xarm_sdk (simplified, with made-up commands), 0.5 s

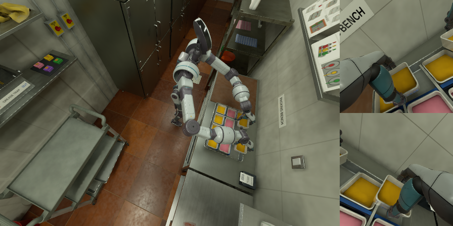R 751 -504 124, 0 -1 -100, 100 -2 0, 97, tips 21 -1 154, 30 117 155, 5 117 155. L 746 -226 126, 1 1 -100, -100 2 -1, 98, tips 21 0 154, 30 -118 155, 6 -119 155. Base. Camera 157 -1013 1288, -15 44 -89, 93 37 3
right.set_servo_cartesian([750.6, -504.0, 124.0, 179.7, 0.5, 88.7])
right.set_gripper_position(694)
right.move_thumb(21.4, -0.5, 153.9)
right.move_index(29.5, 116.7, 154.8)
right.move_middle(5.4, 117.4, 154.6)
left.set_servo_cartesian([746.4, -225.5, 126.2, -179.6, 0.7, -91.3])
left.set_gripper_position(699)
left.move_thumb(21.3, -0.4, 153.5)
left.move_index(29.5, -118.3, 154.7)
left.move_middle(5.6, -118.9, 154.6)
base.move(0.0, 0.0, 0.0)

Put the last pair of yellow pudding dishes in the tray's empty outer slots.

right.set_servo_cartesian([744.6, -545.0, 118.1, 179.5, 0.6, 88.6])
right.set_gripper_position(587)
right.move_thumb(22.3, 32.0, 153.9)
right.move_index(29.0, 93.7, 155.8)
right.move_middle(5.6, 105.7, 154.3)
left.set_servo_cartesian([748.1, -267.1, 119.1, -179.0, 0.5, -91.4])
left.set_gripper_position(593)
left.move_thumb(22.6, -35.9, 152.2)
left.move_index(29.0, -94.4, 155.7)
left.move_middle(5.8, -106.1, 154.5)
base.move(0.0, 0.1, 0.0)
